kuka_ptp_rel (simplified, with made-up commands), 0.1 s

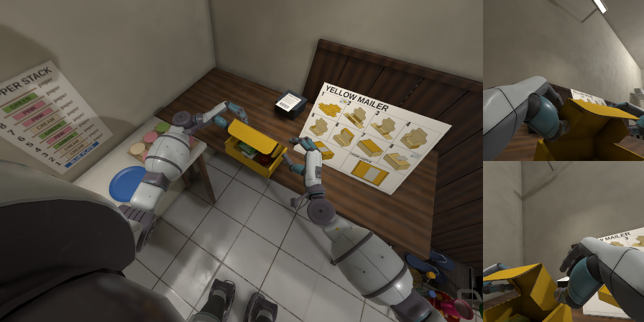R joints 19 38 -51 111 -81 -30 150, 584 -3 933, 61 70 -37, 68 -23 69, 39, tips 21 26 152, 30 86 154, 6 85 154. L joints 21 20 4 79 117 -69 -52, 653 207 933, 6 -93 -35, -68 22 -70, 1, tips 22 -41 152, 29 -64 154, 6 -62 153. Torso joints 554. Base. Camera 113 24 1521, 51 18 -84, 34 -94 0

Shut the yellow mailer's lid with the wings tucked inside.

R: PTP_REL {A1 0.55, A2 0.68, A3 -0.41, A4 2.85, A5 9.74, A6 -1.63, A7 -8.70}
R: GRIP(57.2)
R: SET_thumb({thumb_x -0.2, thumb_y -3.1, thumb_z 0.5})
R: SET_index({index_x 0.0, index_y 3.4, index_z 0.5})
R: SET_middle({middle_x 0.0, middle_y 3.4, middle_z 0.5})
L: PTP_REL {A1 0.01, A2 0.02, A3 0.05, A4 -0.06, A5 0.07, A6 -0.07, A7 -0.03}
L: GRIP(0.0)
